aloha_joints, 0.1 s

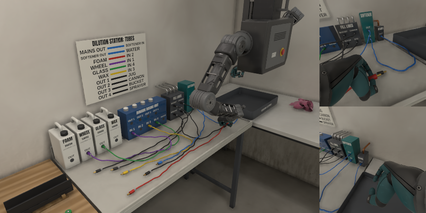R joints 4 112 -49 137 66 -11 55, 303 -306 255, -22 41 -89, 98 10 -20, 11, tips 17 29 106, 18 65 108, 7 43 74, -10 40 66. L joints 1 50 -93 118 -50 -57 126, 138 69 37, 2 -42 -91, -100 -2 -1, 1, tips 18 -35 105, 18 -58 107, 7 -44 66, -10 -40 59. Torso joints 546. Base. Camera -599 1339 789, 68 -62 -39, -68 -73 -3
[0.017, 0.870, -1.620, 2.053, -0.878, -0.991, 2.195, 0.01, 0.018, -0.035, 0.105, 0.018, -0.058, 0.107, 0.007, -0.044, 0.066, -0.010, -0.040, 0.059, 0.072, 1.946, -0.849, 2.399, 1.143, -0.186, 0.956, 0.11, 0.017, 0.029, 0.106, 0.018, 0.065, 0.108, 0.007, 0.043, 0.074, -0.010, 0.040, 0.066, 0.546, 0.000, 0.000, 0.000]

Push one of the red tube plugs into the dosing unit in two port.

[-0.028, 0.912, -1.572, 2.129, -0.924, -1.062, 2.306, 0.00, 0.019, -0.043, 0.101, 0.020, -0.049, 0.103, 0.006, -0.044, 0.064, -0.010, -0.041, 0.057, 0.072, 1.946, -0.850, 2.398, 1.142, -0.186, 0.956, 0.11, 0.017, 0.029, 0.106, 0.018, 0.065, 0.108, 0.007, 0.043, 0.074, -0.010, 0.040, 0.066, 0.546, 0.000, 0.000, 0.000]
